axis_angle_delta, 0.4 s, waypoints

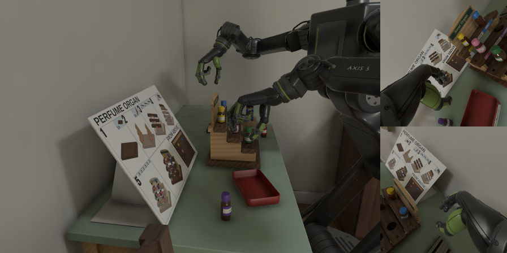R 465 -177 1032, -3 20 -98, 99 17 0, 32, tips 15 23 124, 24 70 126, 6 70 126, -10 40 66, -21 39 60. L 425 200 948, 34 3 -94, -79 55 -27, 40, tips 15 -19 124, 24 -75 125, 6 -75 125, -10 -40 66, -22 -39 59. Base. Camera 594 846 1185, -4 -95 -31, -100 5 -4

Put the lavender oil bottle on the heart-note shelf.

right position: 0.0 0.0 0.0; rotation: 0.96 -0.28 -0.02 0.1; gripper: 3.2; index: 0.0 0.0 0.0; middle: 0.0 0.0 0.0; ring: 0.0 0.0 -0.1; little: 0.0 0.0 0.0
left position: 3.4 7.0 -1.7; rotation: 0.00 0.13 0.99 25.2; gripper: 4.1; thumb: 0.0 0.0 0.0; index: 0.0 0.0 0.0; middle: 0.0 0.0 0.0; ring: 0.0 0.0 0.0; little: 0.0 0.0 0.0
base: 0.0 0.0 0.0
